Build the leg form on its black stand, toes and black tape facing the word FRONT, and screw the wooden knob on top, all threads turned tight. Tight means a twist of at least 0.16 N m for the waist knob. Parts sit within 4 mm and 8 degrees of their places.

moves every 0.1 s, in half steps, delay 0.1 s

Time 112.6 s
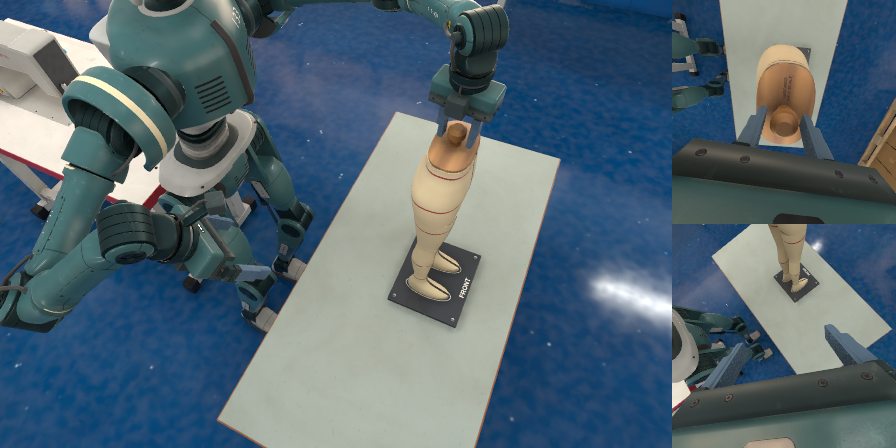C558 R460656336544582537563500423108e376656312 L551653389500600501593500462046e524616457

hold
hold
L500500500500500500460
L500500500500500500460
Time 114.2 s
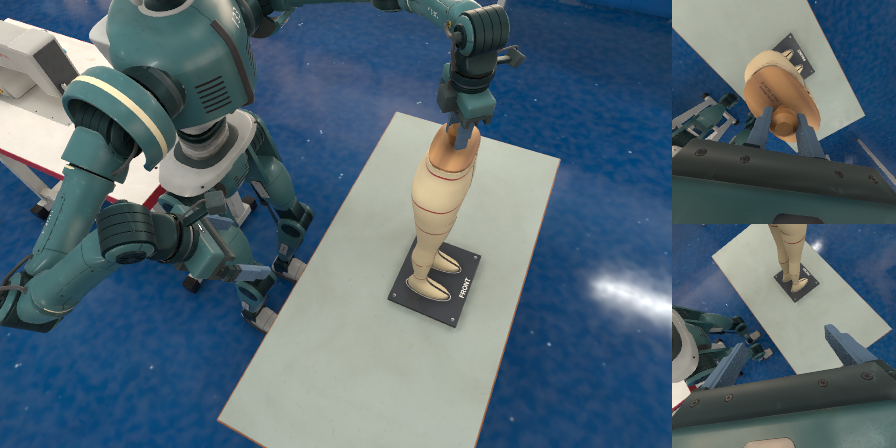C558 R460656336544582537563500423108e376656312 L551653389500600501503501400032e524616457

L499500502500614500500
L500500500502616501500
L500500500502614501500
L500500500500612500500
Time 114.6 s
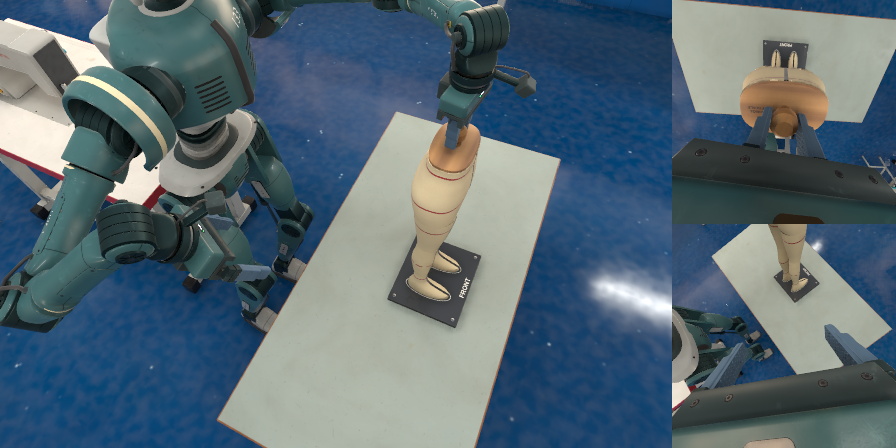C558 R460656336544582537563500423108e376656312 L551653389500600501428501431032e524616457

L500500500500614500500
L500500500500616500500
L500500500500614500500
L500500500499614502500
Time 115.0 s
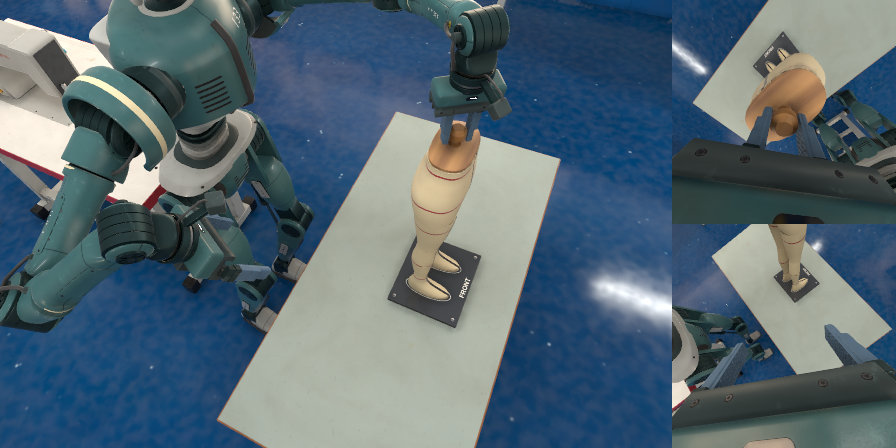C558 R460656336544582537563500423108e376656312 L551653390500600501400500507032e524616457

L500500500499614502500
L498500499500614500500
L498500499500616500500
L500500500502614501500
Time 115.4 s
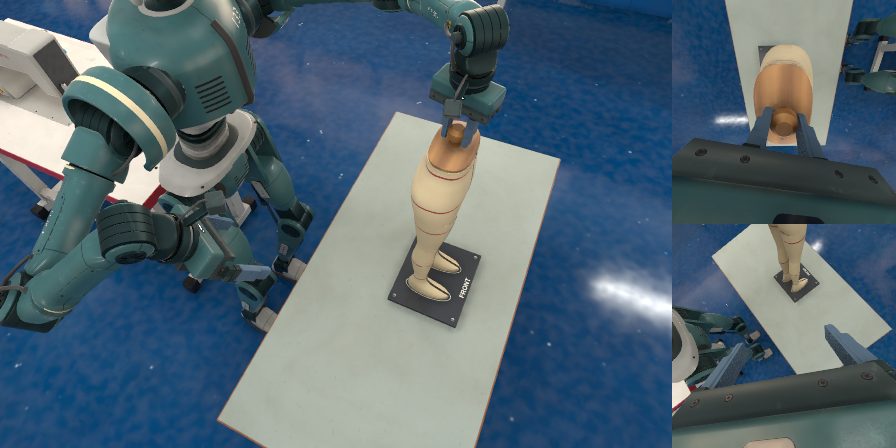C558 R460656336544582537563500423108e376656312 L551653389500600501438500579032e524616457

L500502500502616501500
L500502500500614500500
L499502502502614501500
L500502500502614501500
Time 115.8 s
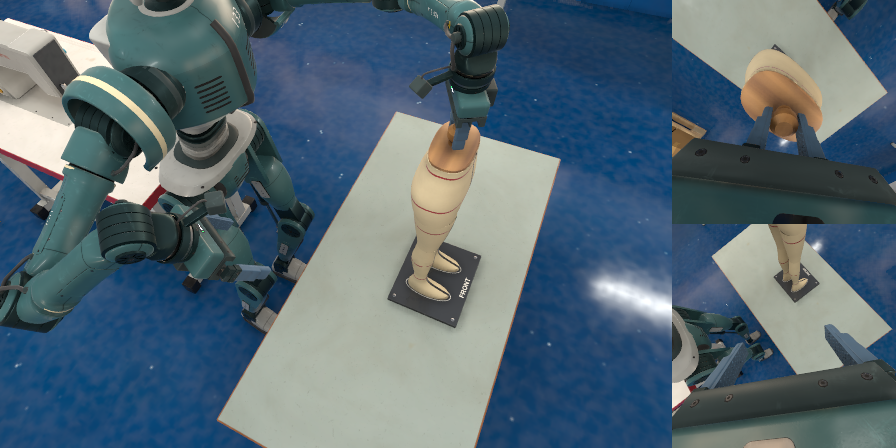C558 R460656336544582537563500423108e376656312 L551653389500600501517499598032e524616457

L500500500502588501514
L500500500500544500500
hold
hold
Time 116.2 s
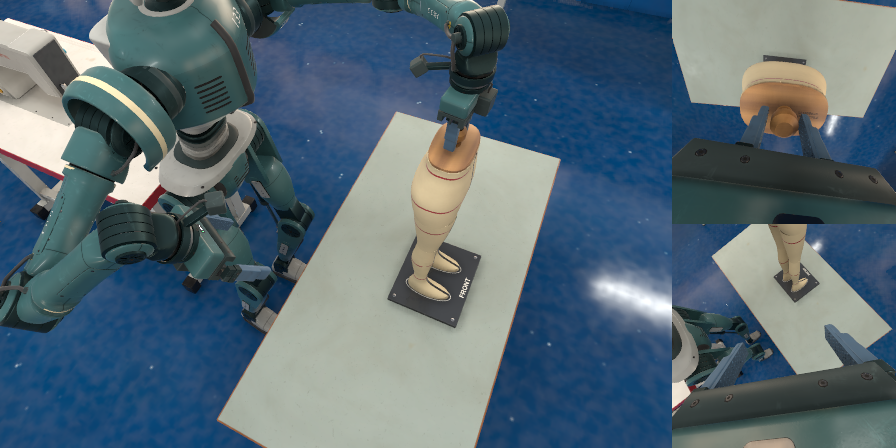C558 R460656336544582537563500423108e376656312 L551653389500600500555499583046e524616457

L500500500502474501500
L500500500502430501500
L500500500500400500500
L500500500500388500500
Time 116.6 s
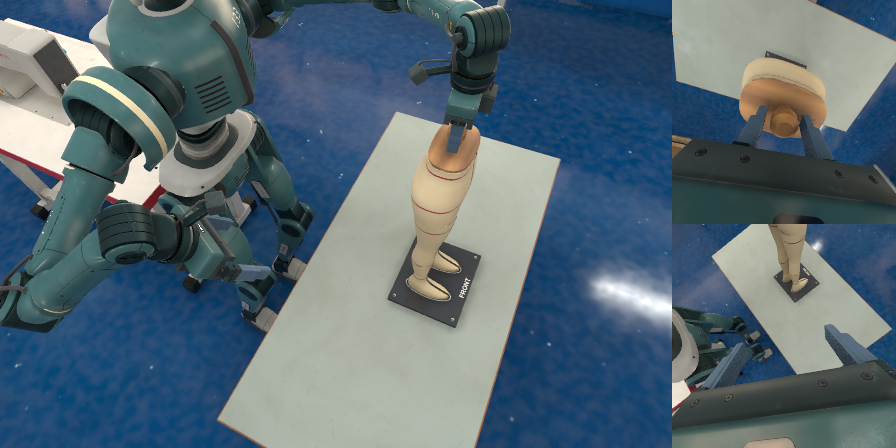C558 R460656336544582537563500423108e376656312 L551653389500600501515499599046e524616457

L500500500500386500500
L500500500501386498500
L500500500501388498500
L500500500500388500500
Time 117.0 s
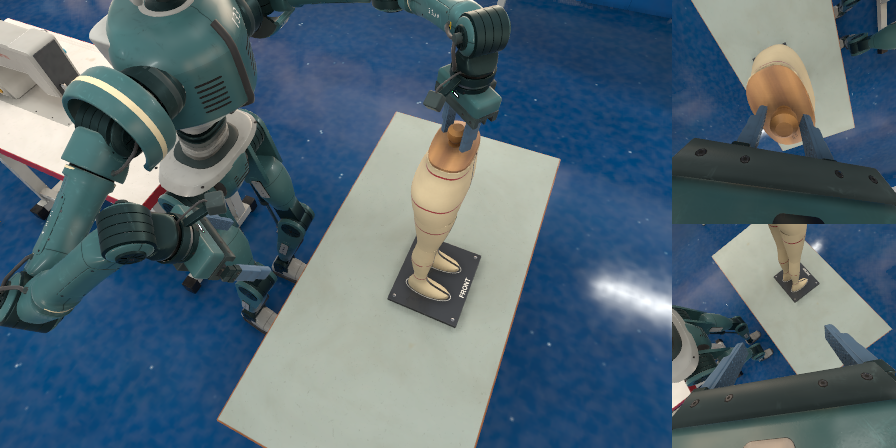C558 R460656336544582537563500423108e376656312 L551653389500600501437499577046e524616457

L500500500500386500500
L500500500500384500500
L500500500500386500500
L500500500501386498500
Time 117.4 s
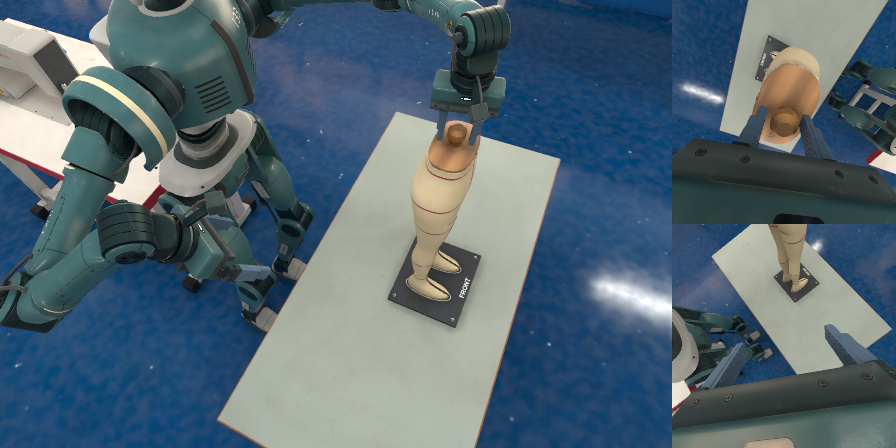C558 R460656336544582537563500423108e376656312 L551653389499600501400499505046e524616457

L500500500501388498500
L500500500500386500500
L500500500500386500500e500508503
L500500500500386500500
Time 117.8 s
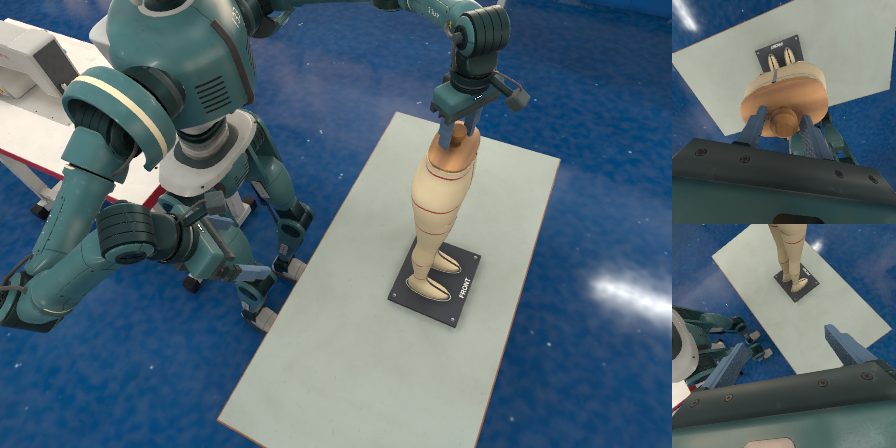C558 R460656336544582537563500423108e376656312 L551653389500600501430500429046e524616457

L498502499500388500500
L500500500501386498500
L500500500501384498500
L500500500500386500500
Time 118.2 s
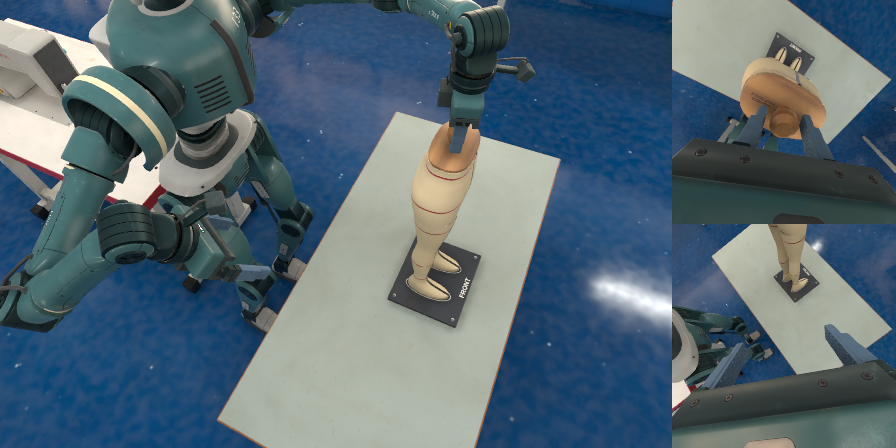C558 R460656336544582537563500423108e376656312 L551653389500600501505501400046e524617457

L500500500500386500500
L500500500500388500500
L500500500500386500500
L500500500500386500500
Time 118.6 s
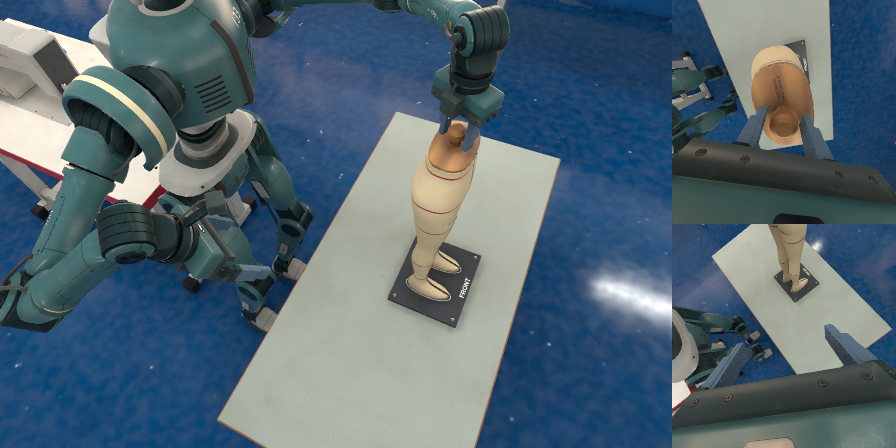C558 R460656336544582537563500423108e376656312 L551653389500600501577500436046e524616457

L502500501500410500500
L500500500500456500500
hold
hold
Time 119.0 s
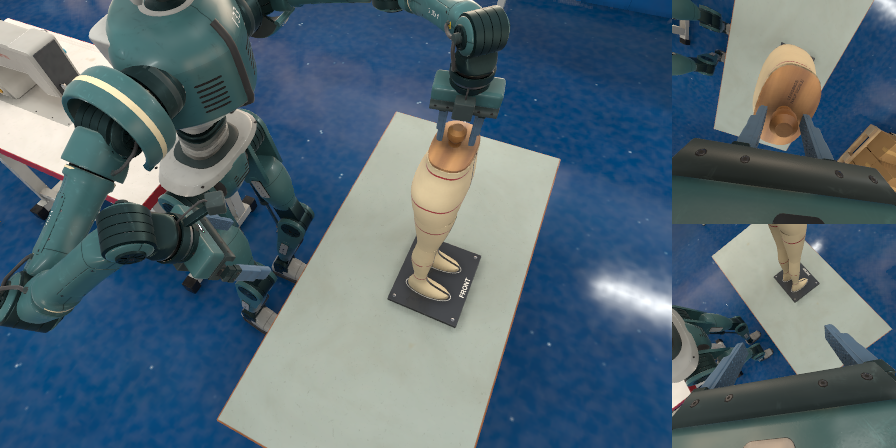C558 R460656336544582537563500423108e376656312 L551653389500600500596500473046e524616457

L500500500500500500460
L500500500500500500460
L500500500500500500460
L500500500500500500466
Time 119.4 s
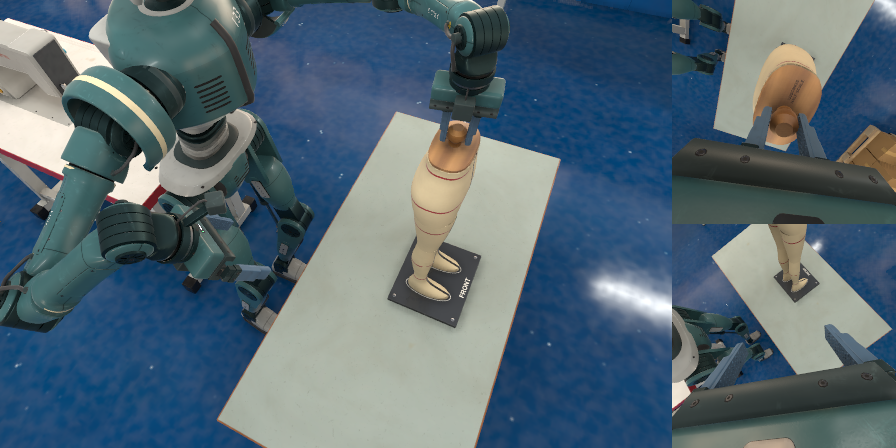C558 R460656336544582537563500423108e376656312 L551653389500600501596500473033e524616457

L500500500500508500500
L500500500500548500500
L500500500500590500500
L500500500500610500500
